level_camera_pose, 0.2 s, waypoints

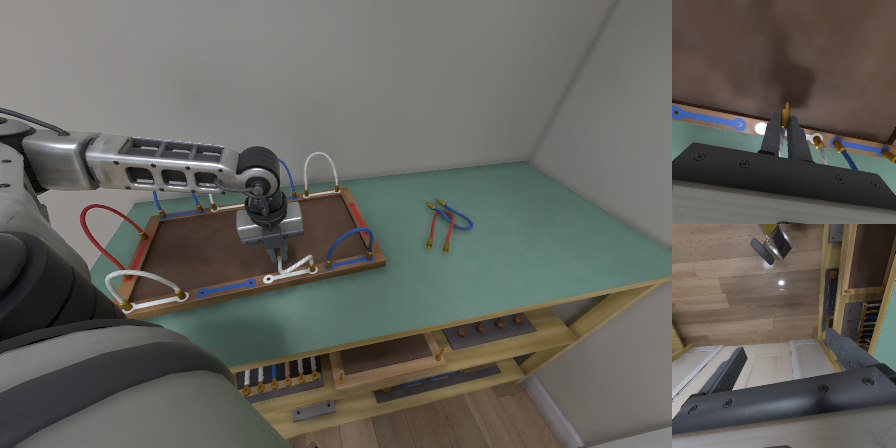R 388 247 -40, 0 100 0, -34 0 94, 110. L -121 399 356, -2 99 10, 97 0 25, 11. Base. Head 35 41. Camera 1301, 0 66 75, 100 0 0
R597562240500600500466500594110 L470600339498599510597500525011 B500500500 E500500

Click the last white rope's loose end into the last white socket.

R597562240500600500465500594110 L469598338502600495597499525001 E498500
